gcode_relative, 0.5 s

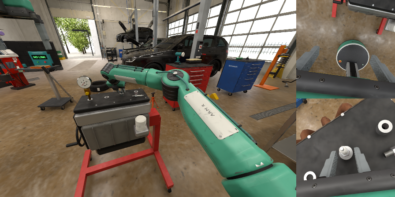R 842 -52 41, 52 -24 -82, -42 -91 0, 37. L 614 237 337, 0 0 -100, 0 -100 0, 110. Camera 142 -28 336, 84 -28 -47, -32 -95 0

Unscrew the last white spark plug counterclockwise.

T1 G91 G1 X3.7 Y0.5 Z-3.6 A0.0 B-0.1 C-16.0 S0.0
T2 G91 G1 X0.1 Y0.1 Z-0.5
